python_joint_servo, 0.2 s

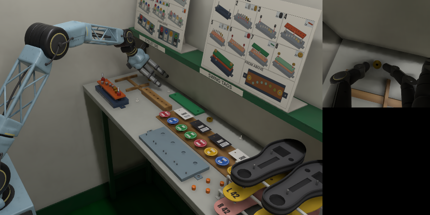R joints -22 41 4 70 -18 39 118, 944 343 40, 53 6 -84, 12 -99 0, 35, tips 0 -30 176, 30 125 157, 0 28 178, -30 123 158. Torso joints 257. Base. Camera 68 -1015 783, 50 70 -51, 81 -58 -1
arm.servo_j([-0.380, 0.713, 0.064, 1.220, -0.317, 0.688, 2.057])
arm.gripper.move(0.035)
arm.move_thumb(0.000, -0.030, 0.176)
arm.move_index(0.030, 0.125, 0.157)
arm.move_middle(0.000, 0.028, 0.178)
arm.move_ring(-0.030, 0.123, 0.158)
torso.move(0.257)
base.move(0.000, 0.000, 0.000)

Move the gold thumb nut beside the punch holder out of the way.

arm.servo_j([-0.372, 0.727, 0.066, 1.201, -0.314, 0.691, 2.047])
arm.move_middle(0.000, 0.029, 0.178)
arm.move_ring(-0.030, 0.125, 0.157)
